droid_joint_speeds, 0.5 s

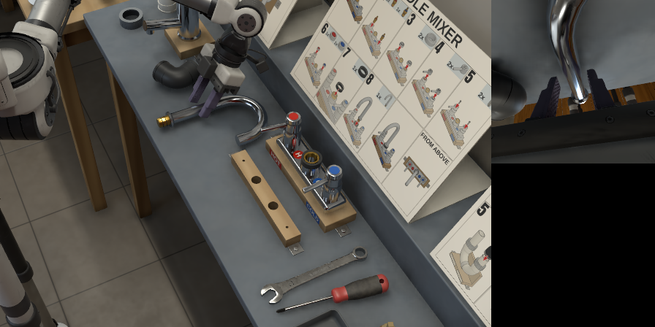R joints -62 98 104 106 64 98 138, 599 90 27, -53 -2 -85, 3 -100 0, 40. Torso joints 606. Base. Camera 214 -896 1108, 29 57 -77, 90 -45 0

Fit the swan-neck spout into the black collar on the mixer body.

[-0.01, -0.02, 0.02, 0.02, 0.03, -0.02, -0.01, 1.00, 0.000, 0.000, 0.000, 0.000]
